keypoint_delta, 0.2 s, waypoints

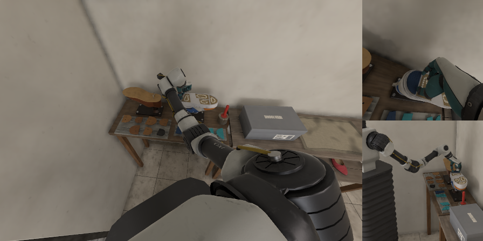R 4 549 644, 3 100 0, 33 -1 95, 21, tips 10 22 124, 14 74 125, 7 43 72, -10 41 64, -21 39 58. Base. Head -30 52. Camera 755, 0 79 62, 100 1 0

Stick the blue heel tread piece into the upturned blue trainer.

R494501500494500499494500508t505500500i501498500m500500500r500500500l500500500 E500500
